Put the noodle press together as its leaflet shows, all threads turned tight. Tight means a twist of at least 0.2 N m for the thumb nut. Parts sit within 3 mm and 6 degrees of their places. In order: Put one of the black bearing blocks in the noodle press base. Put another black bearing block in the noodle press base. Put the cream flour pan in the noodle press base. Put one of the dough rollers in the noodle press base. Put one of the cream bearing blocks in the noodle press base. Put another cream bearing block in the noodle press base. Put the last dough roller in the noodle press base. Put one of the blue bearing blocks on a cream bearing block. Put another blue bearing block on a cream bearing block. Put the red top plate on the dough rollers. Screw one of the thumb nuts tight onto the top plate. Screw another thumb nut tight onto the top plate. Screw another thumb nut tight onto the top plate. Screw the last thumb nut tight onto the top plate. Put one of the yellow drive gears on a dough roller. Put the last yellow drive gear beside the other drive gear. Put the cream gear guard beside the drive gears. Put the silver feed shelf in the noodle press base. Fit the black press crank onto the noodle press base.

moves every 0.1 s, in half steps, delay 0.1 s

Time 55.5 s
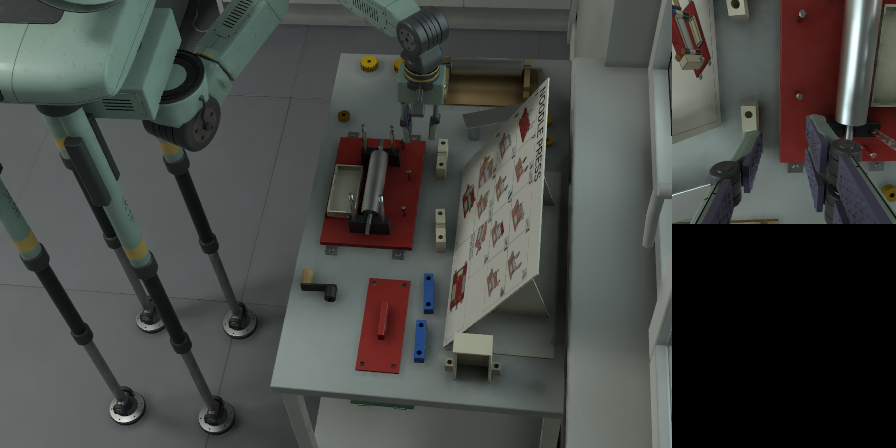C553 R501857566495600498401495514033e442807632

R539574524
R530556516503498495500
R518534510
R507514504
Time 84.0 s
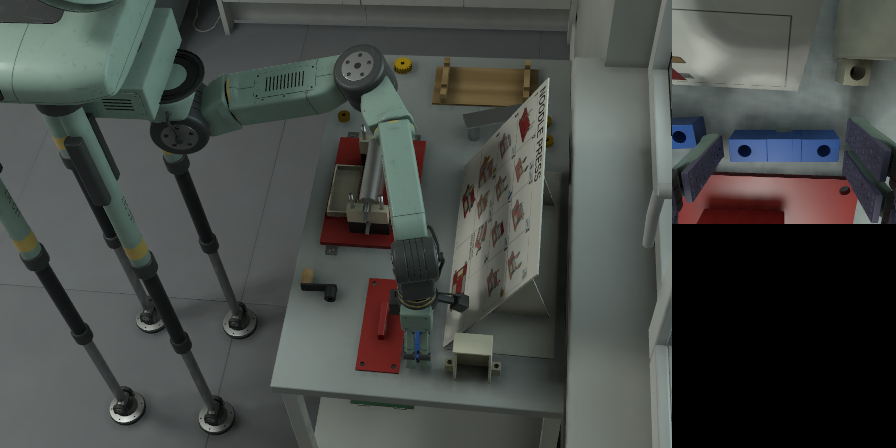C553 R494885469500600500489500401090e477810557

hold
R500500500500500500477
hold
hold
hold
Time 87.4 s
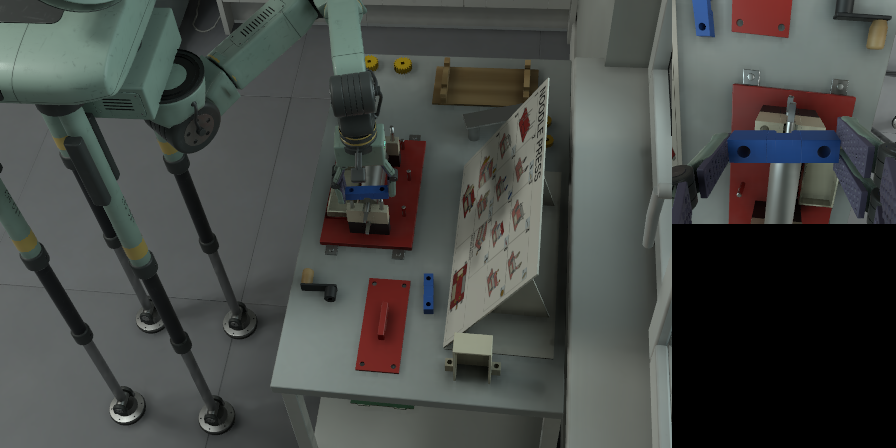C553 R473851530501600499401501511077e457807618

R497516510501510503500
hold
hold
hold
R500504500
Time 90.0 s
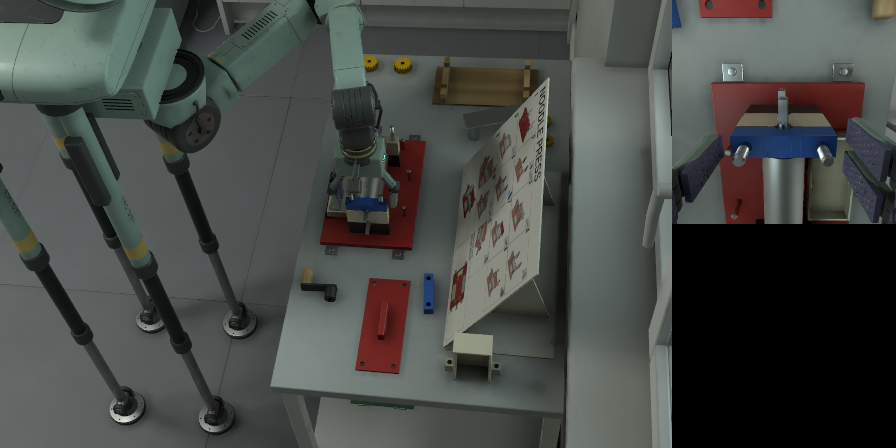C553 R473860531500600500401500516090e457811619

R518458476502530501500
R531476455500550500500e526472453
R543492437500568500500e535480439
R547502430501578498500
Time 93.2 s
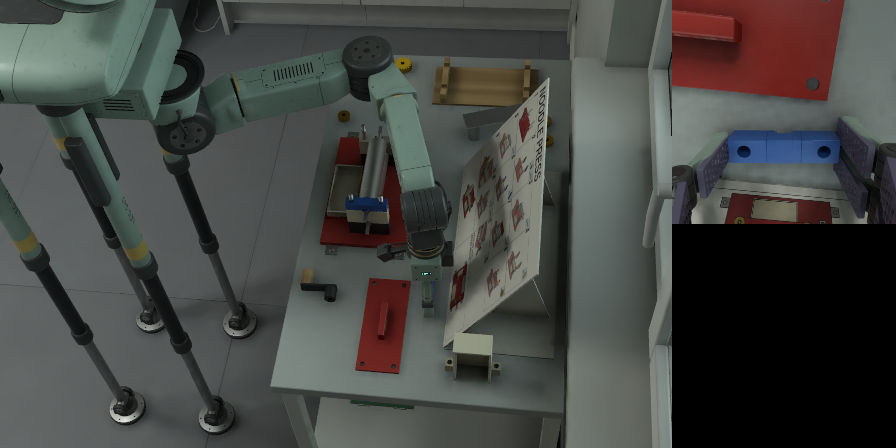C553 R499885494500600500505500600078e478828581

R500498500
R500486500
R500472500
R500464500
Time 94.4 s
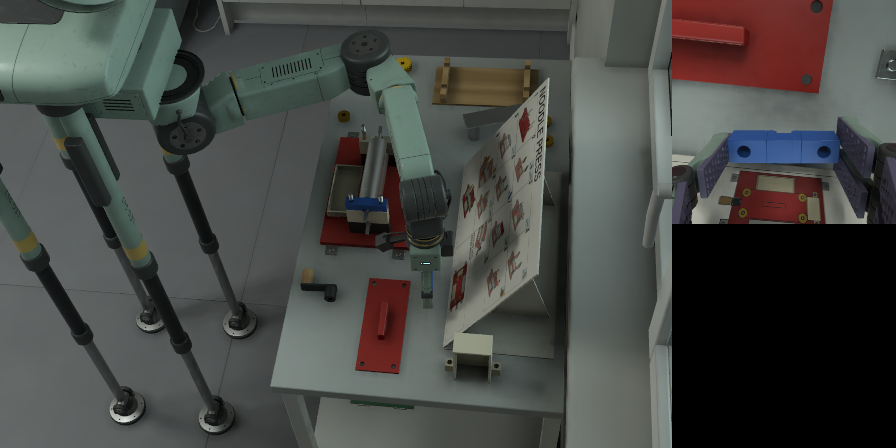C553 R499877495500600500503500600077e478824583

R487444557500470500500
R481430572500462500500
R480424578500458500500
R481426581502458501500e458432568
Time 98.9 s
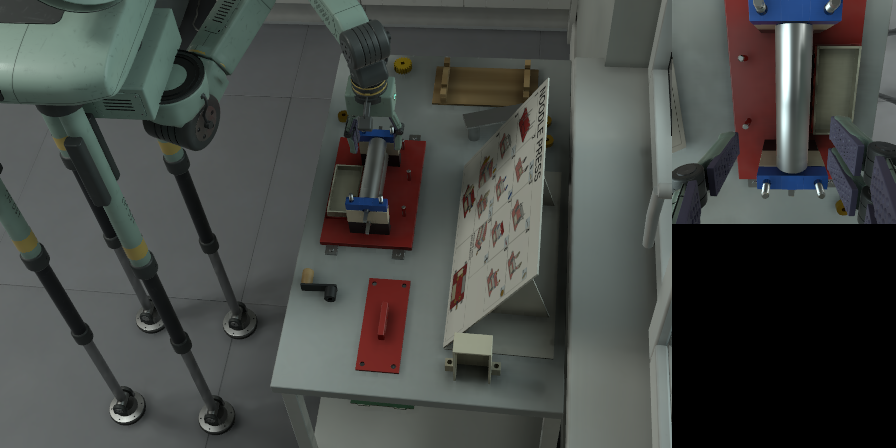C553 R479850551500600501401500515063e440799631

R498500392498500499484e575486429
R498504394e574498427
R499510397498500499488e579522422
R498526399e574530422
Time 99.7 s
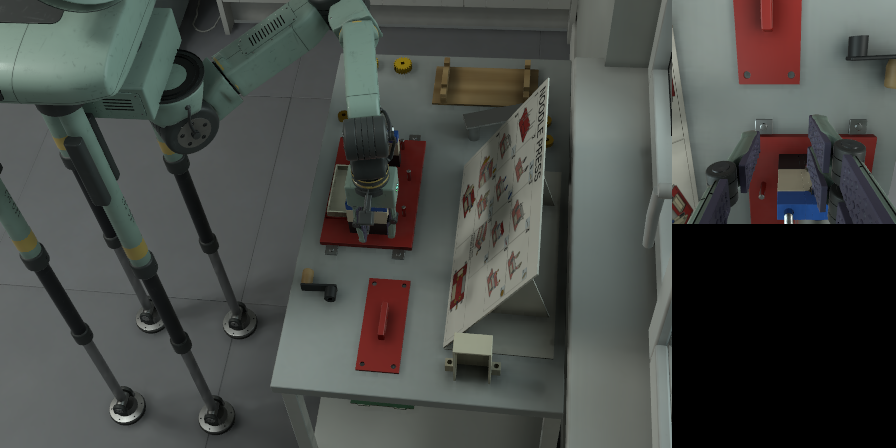C553 R478860509500600501401500515036e466801601

R500554409498500499494
R499552410
R499550413498500499497
R500542429
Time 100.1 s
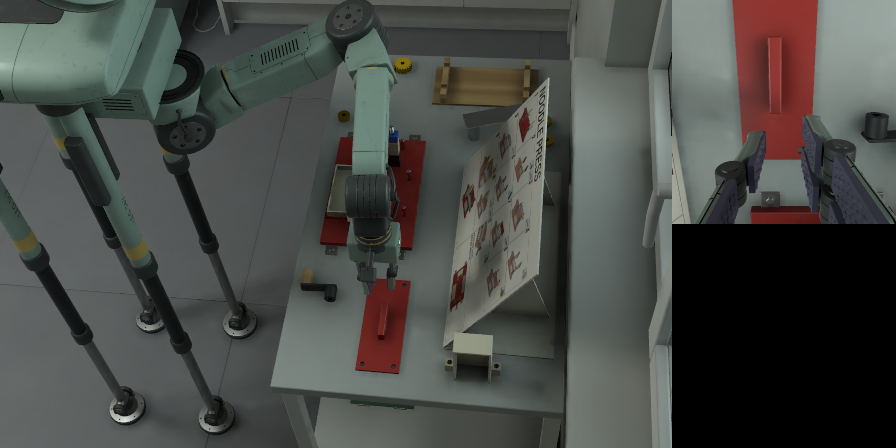C553 R478873486500600501401500515026e476806576

R499532447
R501516473
hold
hold
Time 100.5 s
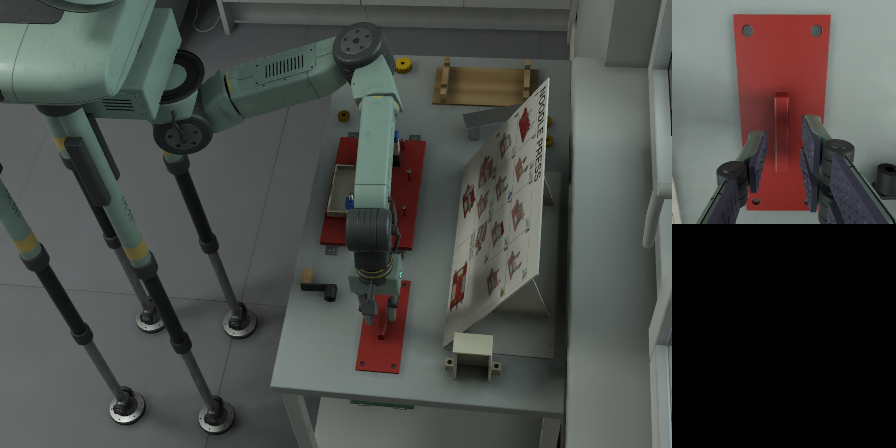C553 R478877479500600500401500515026e477809569

hold
hold
R502516501
R502530501
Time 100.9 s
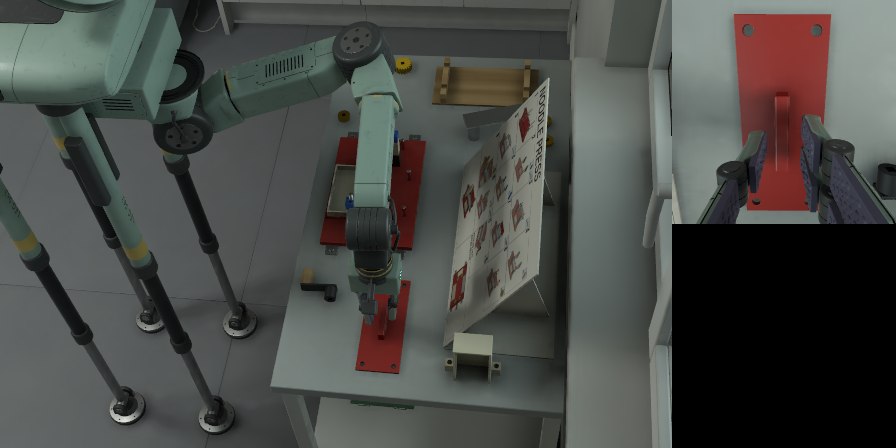C553 R478877479501600500401501515026e477809570

R502532501
R502526501
R500516500
R500506500
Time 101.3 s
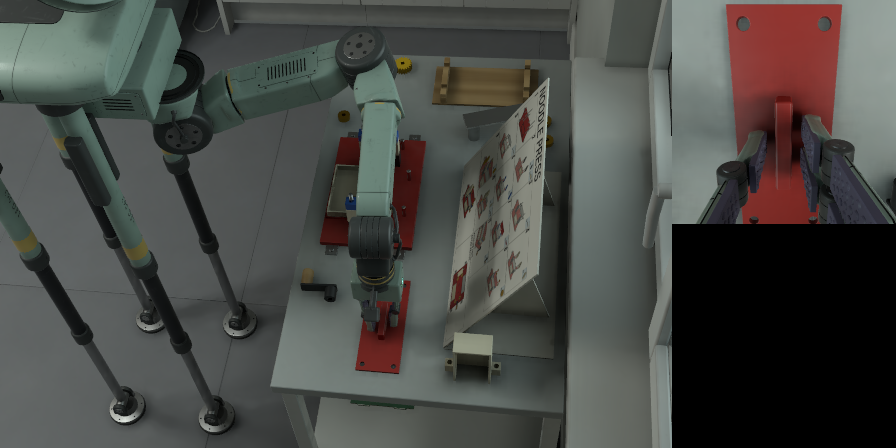C553 R478884480500600500401500515026e478812569

hold
R500500500500500500474
hold
hold
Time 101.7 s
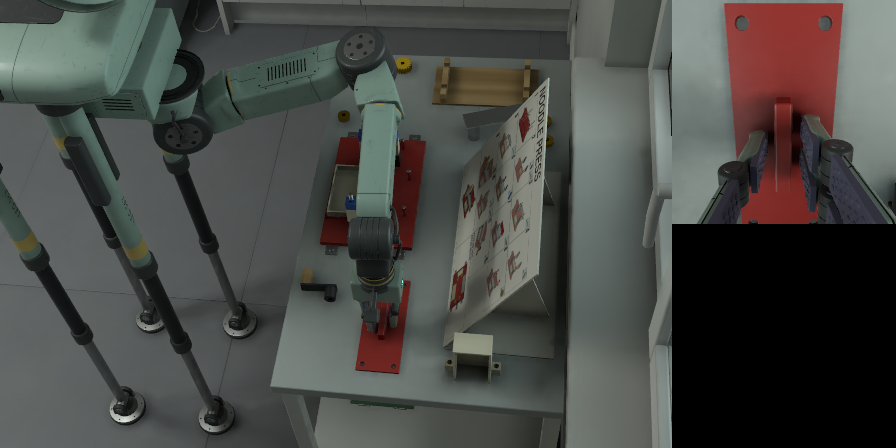C553 R478884480500600500401500515019e478812569

hold
hold
hold
hold
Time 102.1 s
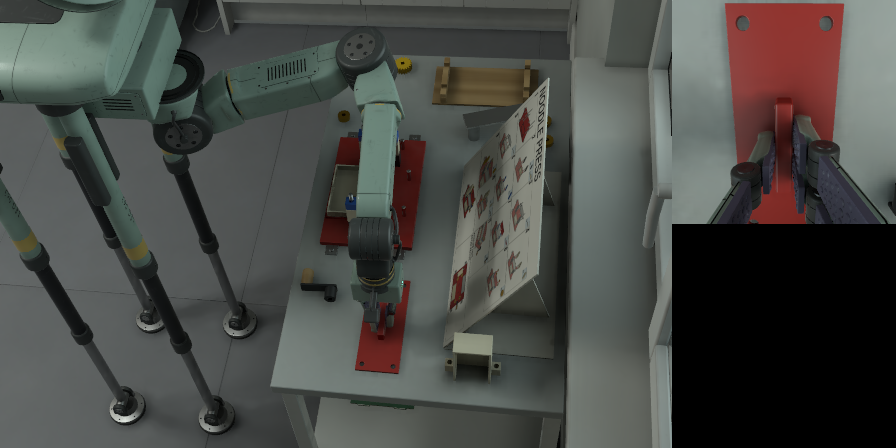C553 R478884480500600500401500515012e478812569

hold
R500496500
R502484501
R502470501
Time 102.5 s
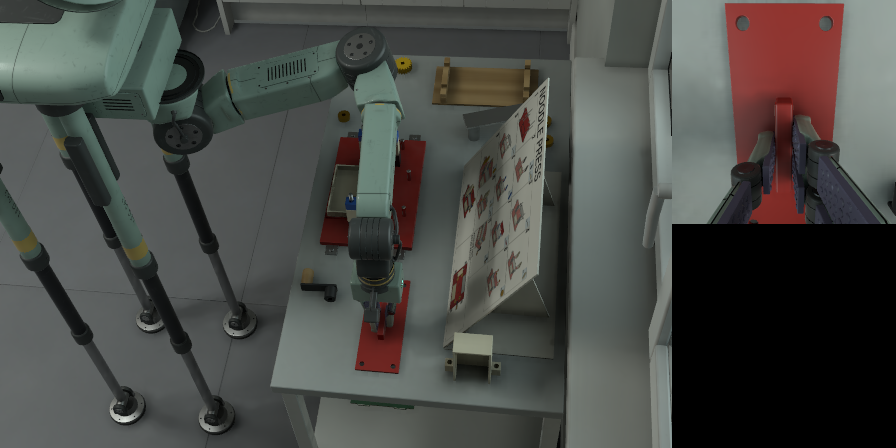C553 R478883480500600500401500515012e478811570

R500464500
R498464499
R500476500
hold
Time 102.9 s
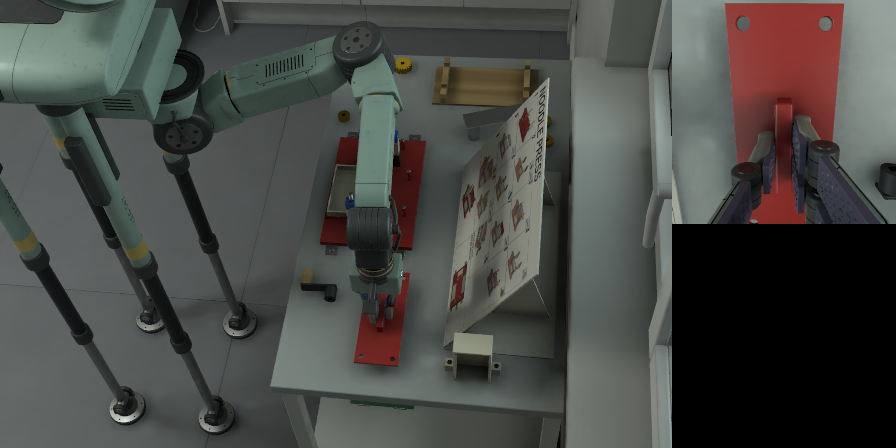C553 R478876480501600500401501515012e477808570

hold
hold
R499482515
R499460531
R499438552
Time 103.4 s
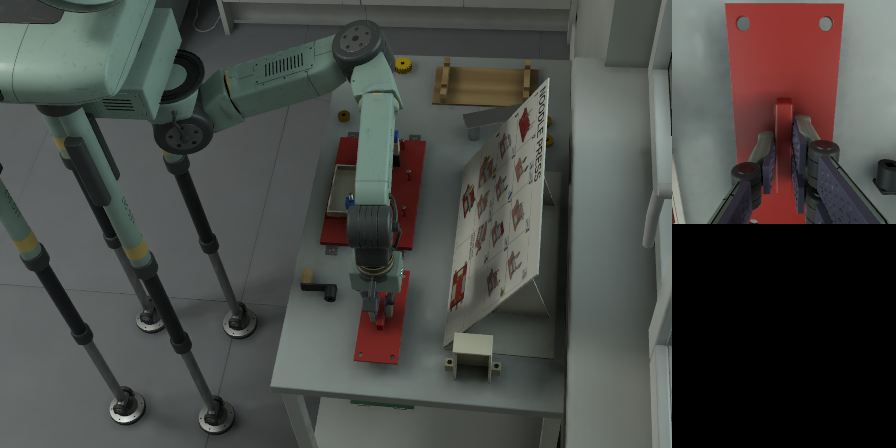C553 R478875481500600500401500515012e477808571

R498426563
R498418570
R497420569
R498428567
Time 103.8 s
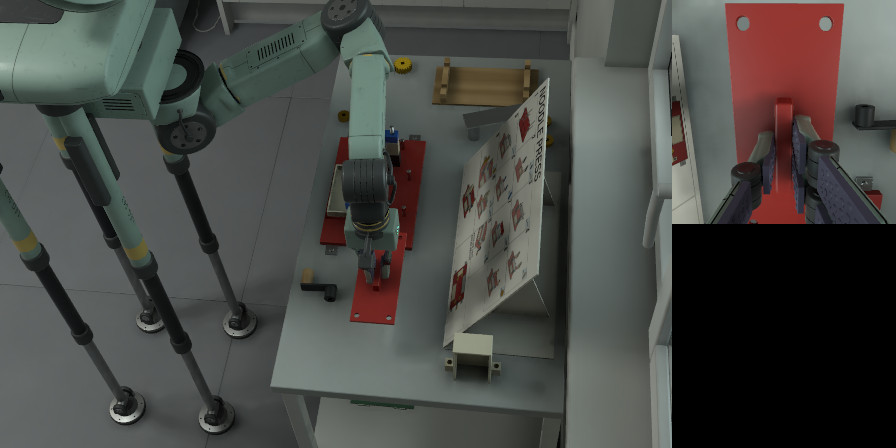C553 R478858495501600499401501515012e470798588

R498442567
R498466579
R498488592
R498498604
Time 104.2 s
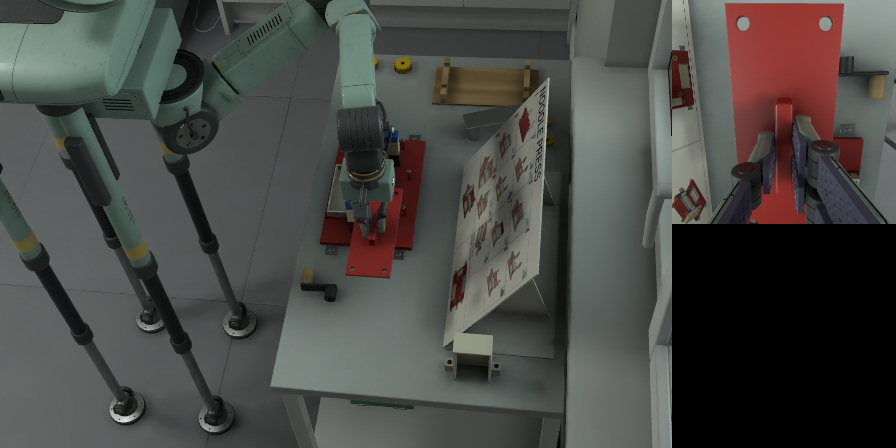C553 R477848512501600500401501515012e463797604

R498500604
R497500606
R496500607
R498500604
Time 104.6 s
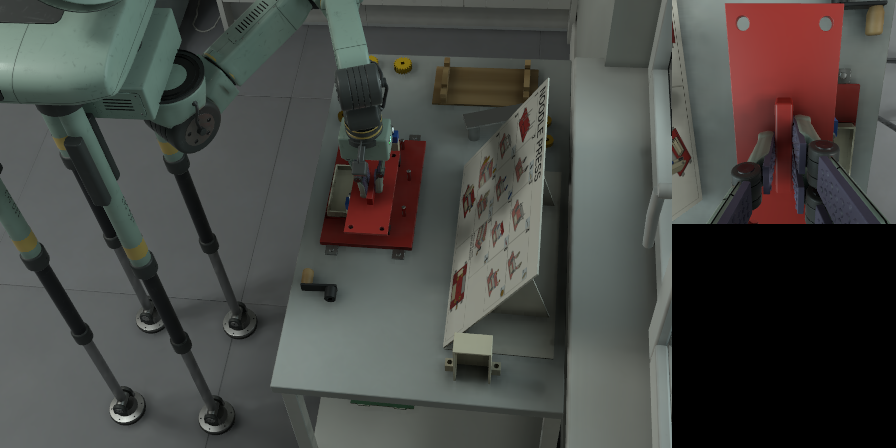C553 R477848532501600500401501515012e454800618

R499502590
R498510563
R500518534
R501516514
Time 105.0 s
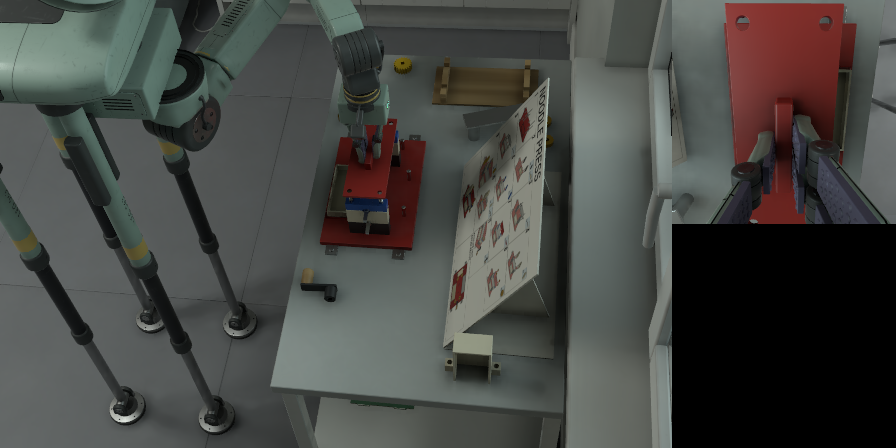C553 R476849551501600500401501515012e441807633

hold
hold
hold
R500502500
R500508500
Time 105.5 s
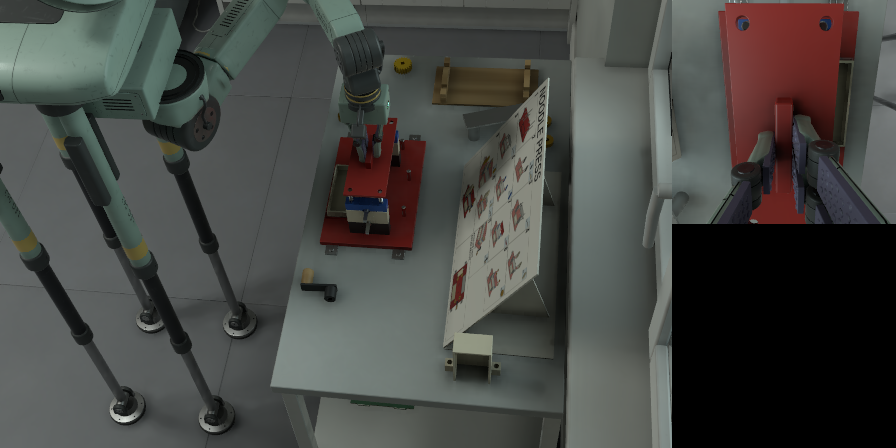C553 R476851552500600500401500515012e441807634

R499512502
R499514502
R500516500
R500518500
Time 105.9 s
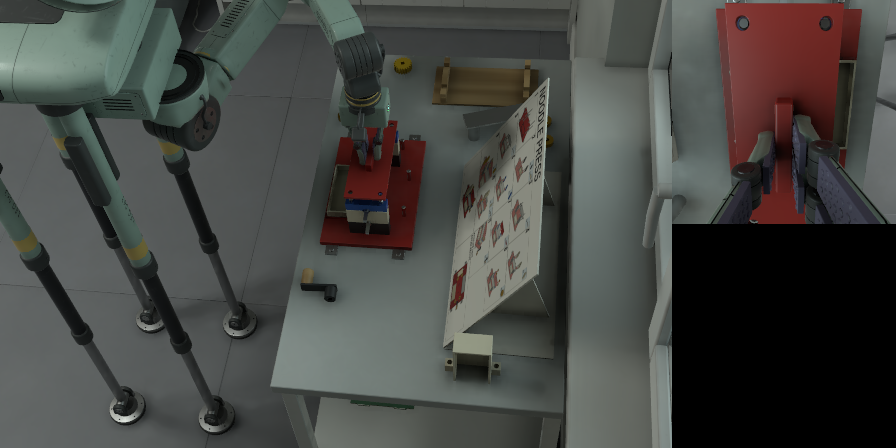C553 R476854553500600500401500515012e441809634

R500518500
R500516500
hold
R500502500
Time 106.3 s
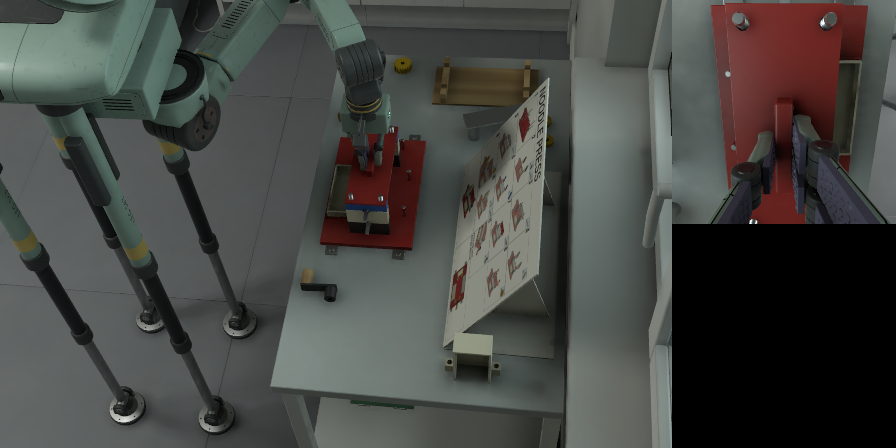C553 R476858552500600500401500515012e441811635

hold
hold
R500500500500500500514
hold
hold
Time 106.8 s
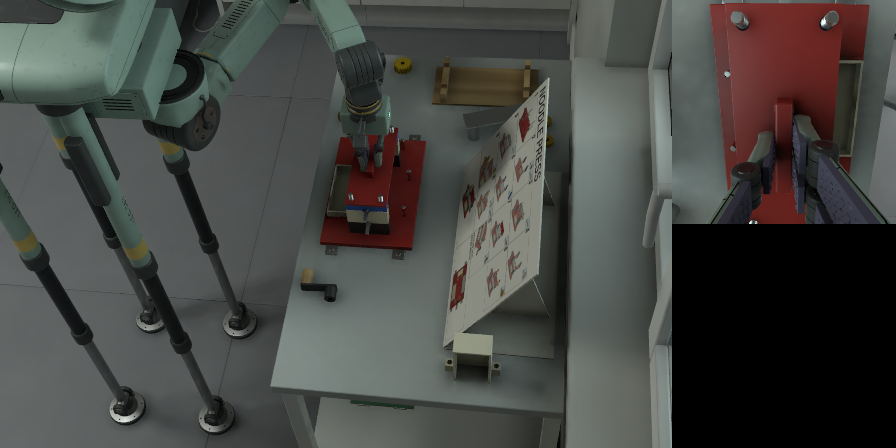C553 R476858552501600500401501515016e441811635

hold
hold
hold
R500496500
R499478502
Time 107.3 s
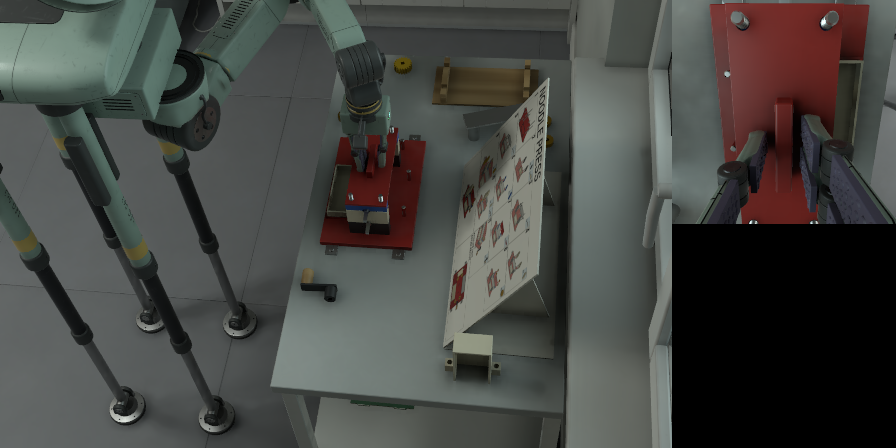C553 R476858552500600500401500515026e441811635

R498460504500498500500
R494458519500484500500
R489466542500466500504
R481482569500444500500
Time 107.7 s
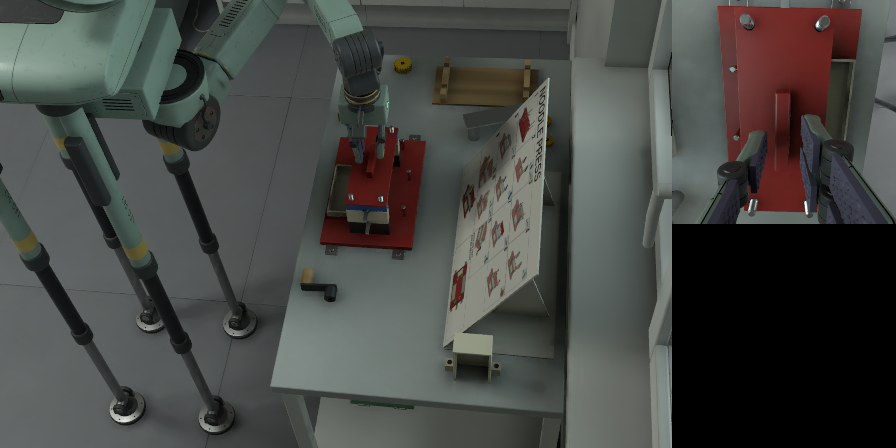C553 R475850556501600500400501506026e435807637

R475500589500428500507
R472510601500418500500
R470516602499418502500
R472534594499424502500
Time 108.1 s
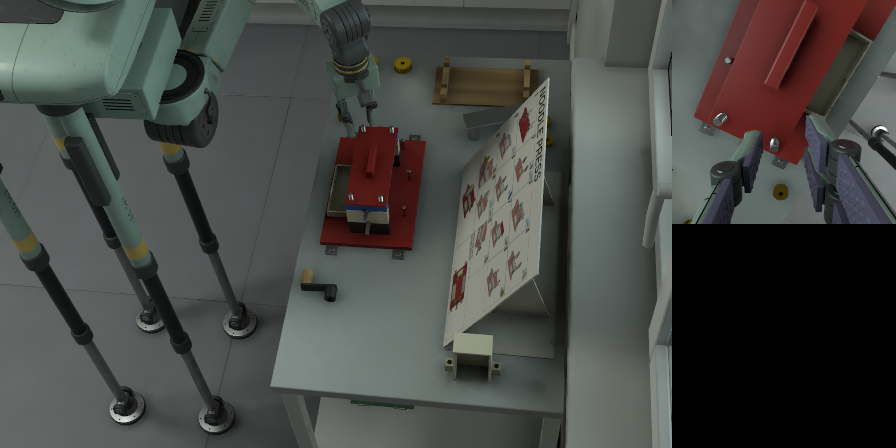C553 R470850575501600500411501454033e412806647

R475554587502428501500
R480570578502436501500
R480576574500442500503
R480578571500444500500
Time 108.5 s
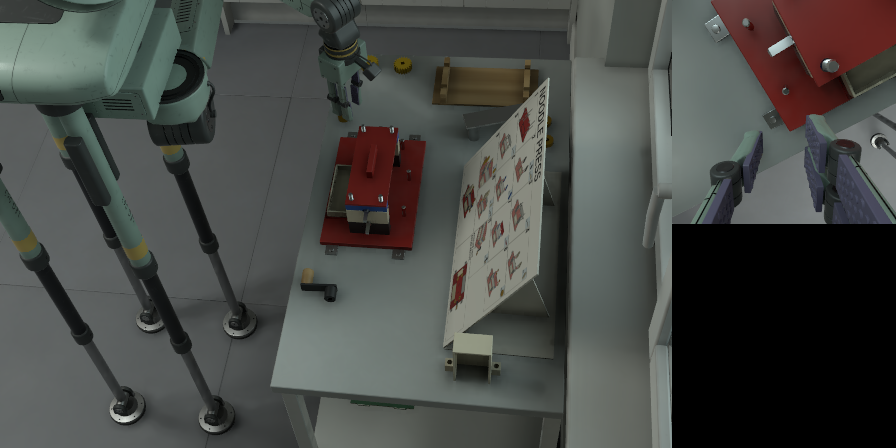C553 R465863593500600500446500416033e393812651

R482576567502446501500
R485560553502456501500e452528504
R488544539503468499500
R494520519501484498500
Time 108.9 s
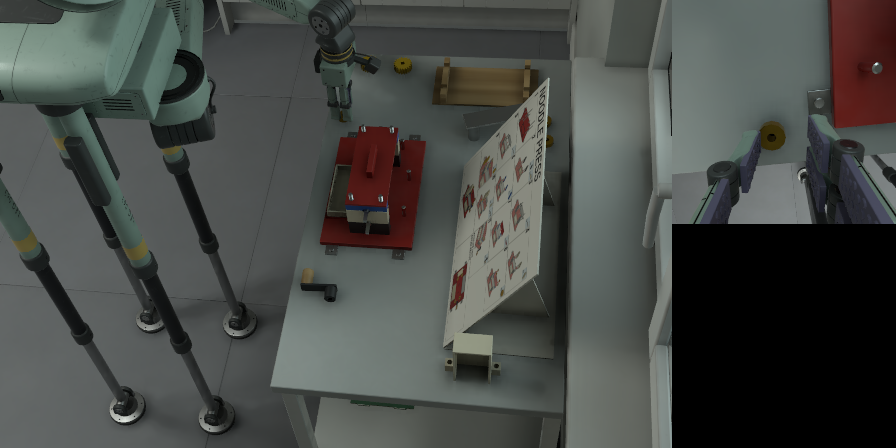C553 R461878606500600499480499402036e382818652

R499506506
hold
hold
R498510499
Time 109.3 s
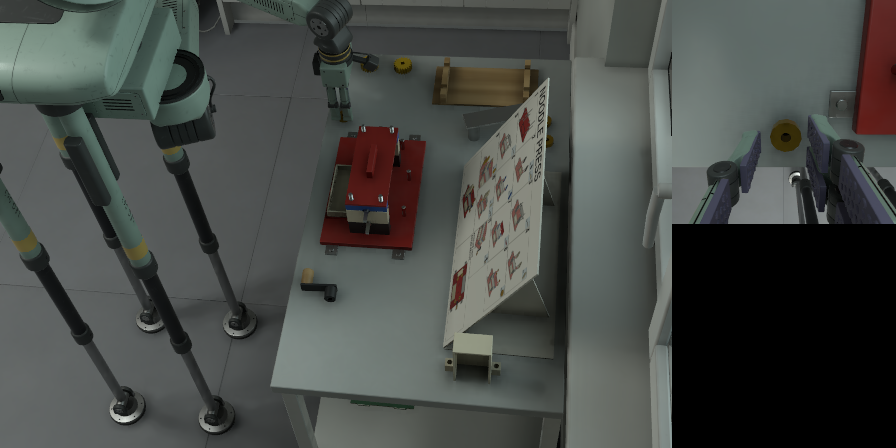C553 R460879608501600500485500401036e381819652

R498522499
R498526499
R500520500
R500510500
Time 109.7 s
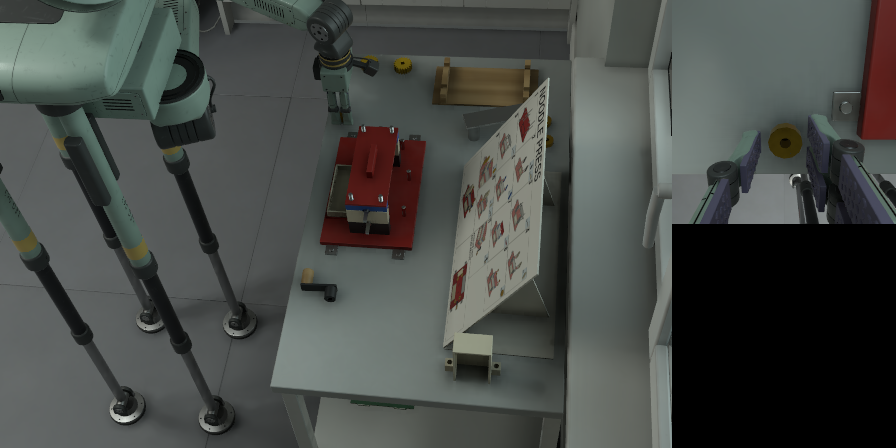C553 R460883608500600500485500401036e381820652

hold
hold
R500500500500500500480
hold
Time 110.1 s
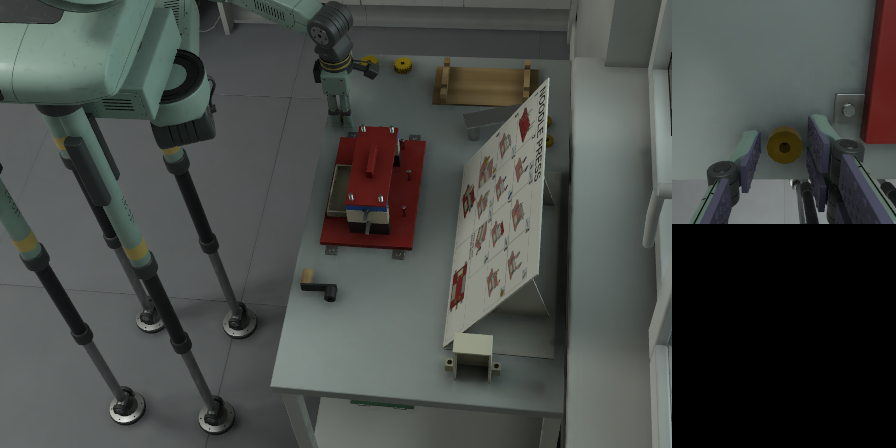C553 R460885608501600500484500401035e381821652

hold
hold
hold
hold
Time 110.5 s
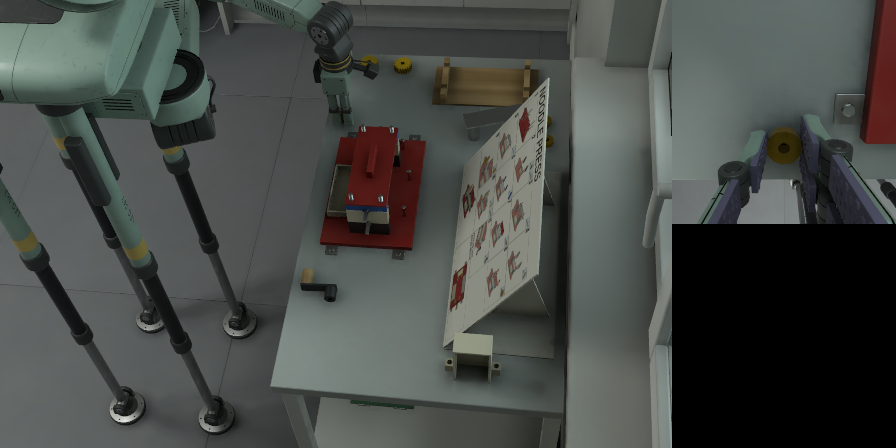C553 R460885608501600500484500401025e381821652

hold
hold
R500498500
R500484500
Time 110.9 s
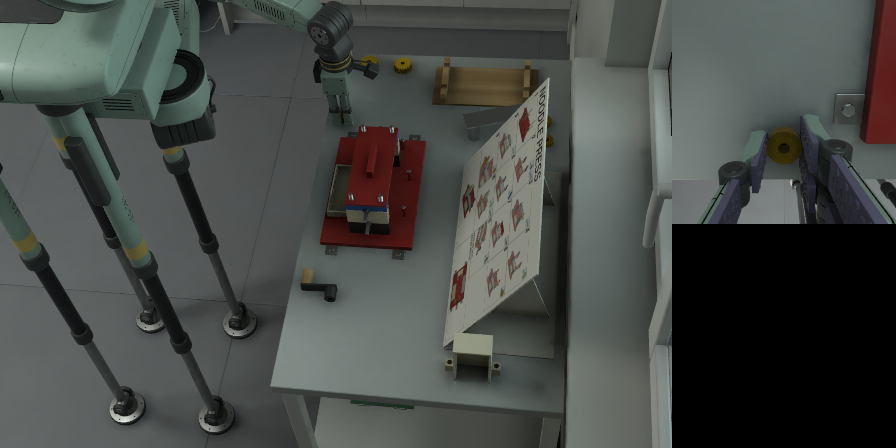C553 R460884608501600500485500401024e381821652

R500470500
R500466500
R500470500
R500480500
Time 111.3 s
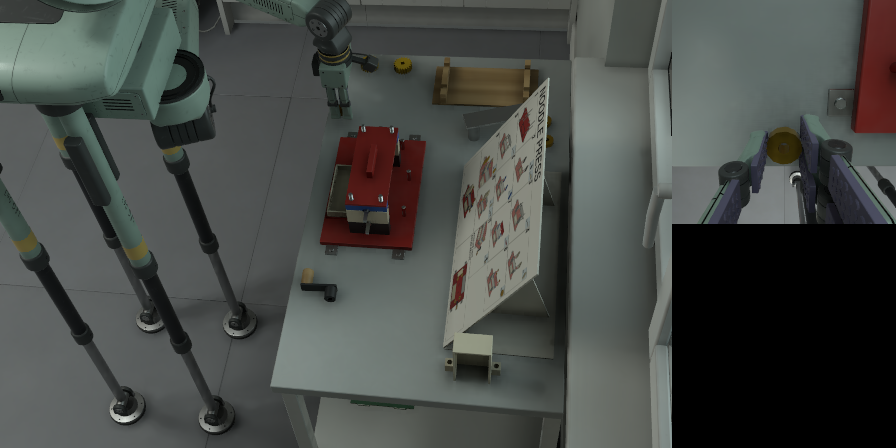C553 R460879608501600500485500401024e381818652

hold
hold
hold
R504486489500482500500
R509470475500462500500
